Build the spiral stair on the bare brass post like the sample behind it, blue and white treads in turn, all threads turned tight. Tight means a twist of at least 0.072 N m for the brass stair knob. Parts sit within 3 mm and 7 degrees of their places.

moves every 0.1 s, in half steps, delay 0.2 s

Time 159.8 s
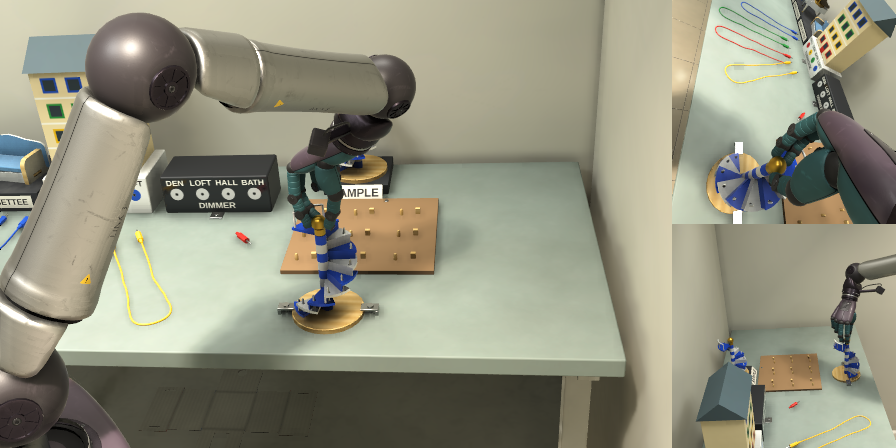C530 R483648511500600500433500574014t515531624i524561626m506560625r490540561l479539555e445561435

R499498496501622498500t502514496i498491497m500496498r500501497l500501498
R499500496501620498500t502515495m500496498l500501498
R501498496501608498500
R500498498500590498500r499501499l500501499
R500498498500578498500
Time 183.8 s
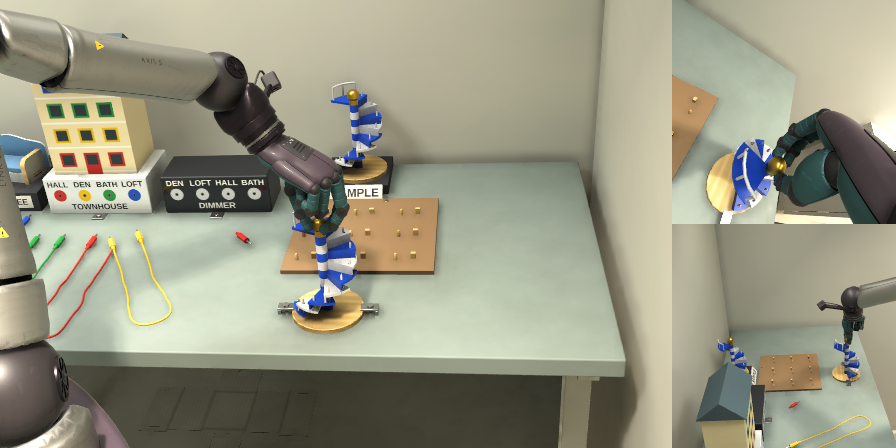C530 R482649510499600500591501459010t509534623i524560625m507557624r490543556l478542551e398562461

R501496504498540500500t515523491i498487495m499495498
R503496503500524500500
hold
Rt516522491i497486495m500497499
hold
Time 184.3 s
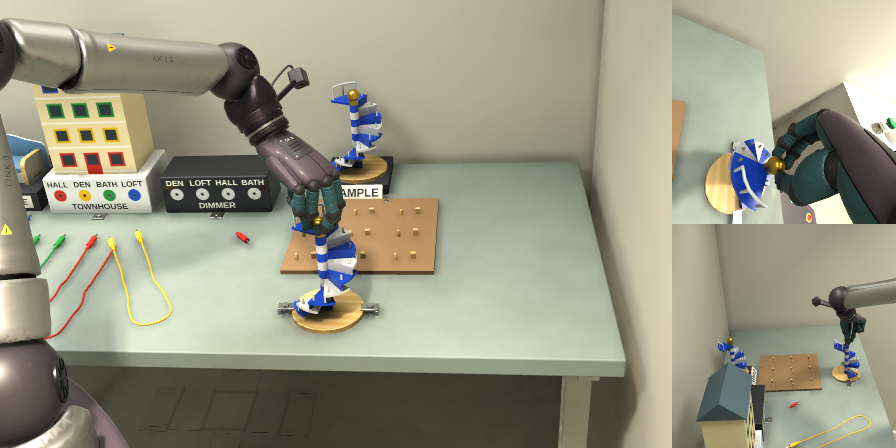C530 R482649509500600500577500436007t509535623i524560625m506554623r490543556l478542551e398567468

Rt517522491i497485494m500499499
Rt510513496i498492497m500499499
Rt501501500i500499500m500499500
Rt500498500i500502500m500502500
R503496503t501496500i500504500m500504500
Rt503493500i500508500m500510500r500499502l500499501
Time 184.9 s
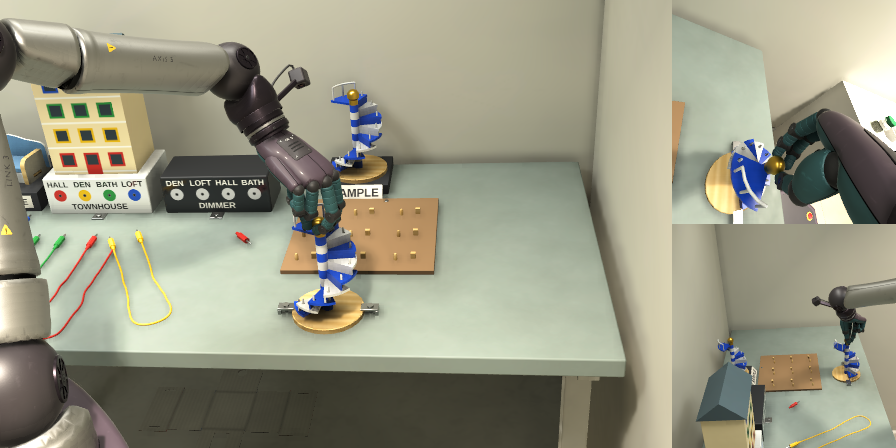C530 R482649509500600500577500436009t508534623i524561625m506554623r490543556l478542551e398567468

Rt507493501i500505500m500512501r500497503l501498503
Rt507494501m500512501r500497505l501498506
Rt504498501m500505501r500499506l500500504
R499488496t502490501i500510501m500510501l500500502
R499468496t500485500i500517500m500514500r500501503l500500502
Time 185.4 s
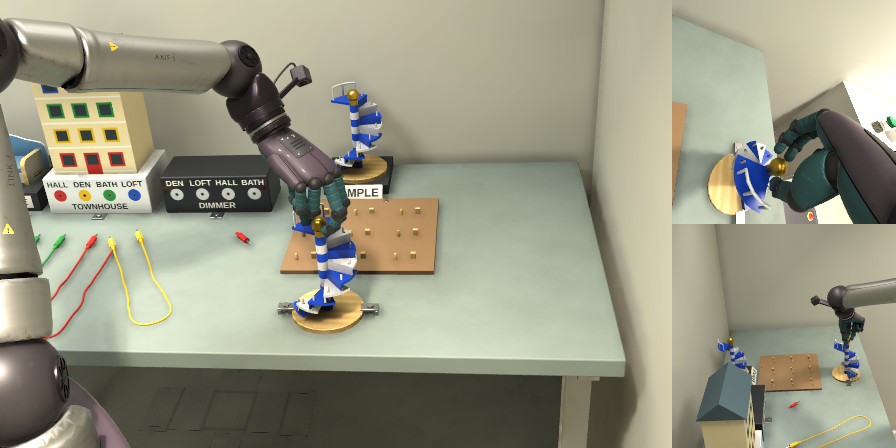C530 R482649510500600500577500436029t514525624i524568625m506570624r490540560l479539555e398567468

R499440494500496500500m500513500r500500502
R494414491498490499500t500492500r500500502
R483406481494478493500i500502500l501500501
R469418464492458485500r500500501l501500501
R455436451489440480500
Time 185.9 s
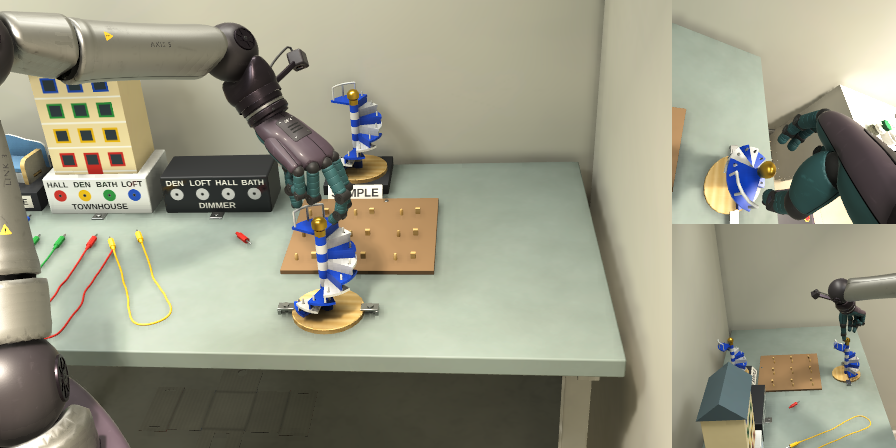C530 R482638509500600499579500439059t515510624i524584625m506584625r490540565l478540558e397563462

R449450442490430478500l500499501
R452462446491432480500
R462472454494444483500
R474482469497460486500
R486490485
